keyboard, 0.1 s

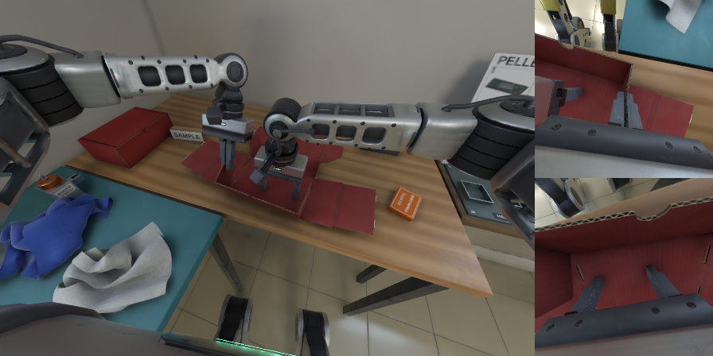R 30 377 297, 1 100 2, -94 0 35, 76. L -104 318 336, -12 93 -34, -93 1 36, 3. Base. Head 9 48. Camera 392, 0 74 67, 100 0 0

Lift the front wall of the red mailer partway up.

R> x1 L> d2 f4 w3 k1 x3
